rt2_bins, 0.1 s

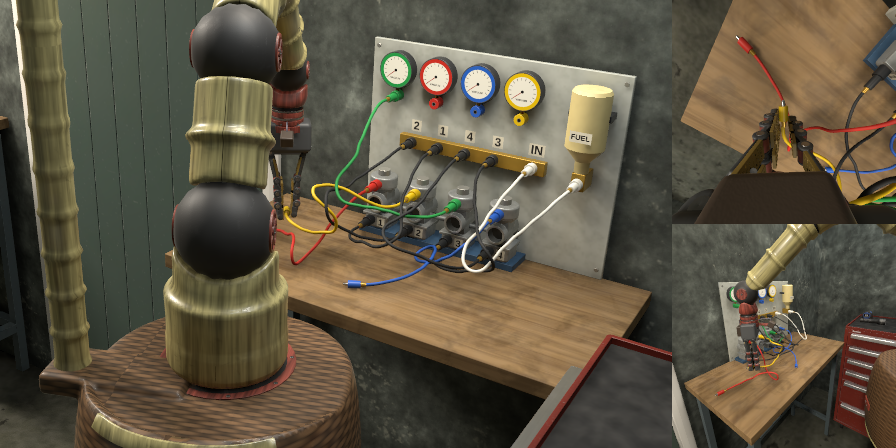R 654 67 90, -2 -1 -100, 27 -96 1, 13. Base. Camera -915 -298 746, 91 15 -39, 18 -98 3

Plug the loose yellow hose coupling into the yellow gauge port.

0 107 126 126 128 127 123 254 128 128 128
